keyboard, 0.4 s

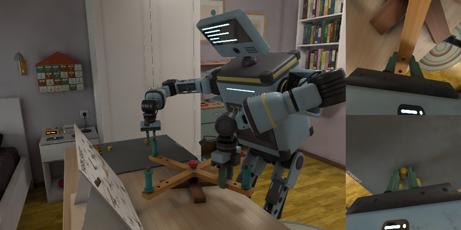R -134 459 1379, 1 100 2, -99 1 -11, 21. L 169 423 810, 0 100 0, 69 0 72, 32. Base. Camera 482, -1 22 98, 100 3 0

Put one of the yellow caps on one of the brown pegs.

R> d2 r7 s13 x8 L> x9
